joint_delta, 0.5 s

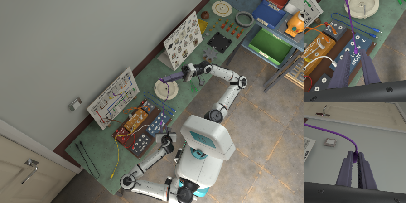R joints 101 107 -63 127 147 -36 -119, 394 -266 590, 70 71 1, -1 0 100, 11. L joints 82 15 -94 132 43 -67 62, 308 -132 198, 30 -61 -73, -90 -44 0, 23. Torso joints 386. Base. Camera 245 379 1825, 12 -37 -92, -91 -41 5

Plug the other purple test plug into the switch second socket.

R500500501499499498501489 L473468479478456503506500 B500500500
